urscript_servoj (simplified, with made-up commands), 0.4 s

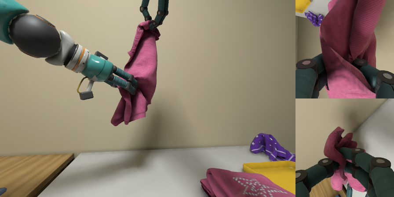R joints 115 14 -1 49 13 -113 154, 625 -72 568, 64 0 -77, -52 -74 -43, 0, tips 0 -12 143, 12 -1 145, -12 0 146. L joints 119 60 -110 105 -3 -7 27, 588 3 342, 59 -73 -35, 78 62 2, 0, tips 0 10 146, 12 -5 147, -12 -5 147. Torso joints 481. Base. Head -6 0. Camera 198 -9 310, 99 -10 0, -10 -99 0
right: servoj([2.0015, 0.2473, -0.0215, 0.8583, 0.2199, -1.9800, 2.6866])
right: rq_move(255)
right: set_thumb([0.000, -0.012, 0.143])
right: set_index([0.012, -0.001, 0.145])
right: set_middle([-0.012, 0.000, 0.146])
left: servoj([2.0694, 1.0553, -1.9220, 1.8247, -0.0601, -0.1160, 0.4666])
left: rq_move(255)
left: set_thumb([0.000, 0.010, 0.146])
left: set_index([0.012, -0.005, 0.147])
left: set_middle([-0.012, -0.005, 0.147])
set_torso([0.481])
set_base([0.000, 0.000, 0.0000])
set_head([-0.1010, -0.0002])

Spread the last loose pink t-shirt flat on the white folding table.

right: set_thumb([0.000, 0.012, 0.130])
right: set_index([0.012, -0.019, 0.133])
right: set_middle([-0.012, -0.021, 0.133])
left: servoj([1.8731, 0.9658, -1.7580, 1.8483, -0.1497, -0.3462, 0.4557])
left: set_thumb([0.000, -0.022, 0.126])
left: set_index([0.012, 0.020, 0.133])
left: set_middle([-0.012, 0.020, 0.133])
